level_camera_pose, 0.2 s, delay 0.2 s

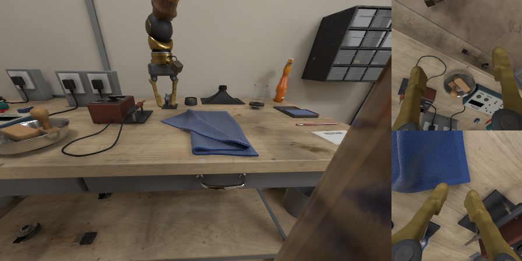R -103 120 459, 0 100 0, -90 0 -43, 27. L -279 -45 107, 0 100 0, -67 0 -74, 100. Camera 192, 1 45 89, 100 -1 0
R474530365500600500410500457027 L430489277500600500433500426100

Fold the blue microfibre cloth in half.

R476543362500600500409500457027
